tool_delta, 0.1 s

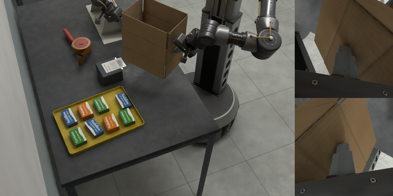R -127 1140 1414, 61 77 -20, -56 59 58, 0. L 116 1140 1249, -39 77 51, -74 -59 33, 0. Base. Camera 1397, -1 77 64, 100 2 0

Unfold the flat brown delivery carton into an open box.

R499497502501500500500 L499503501499500500500 B501500512
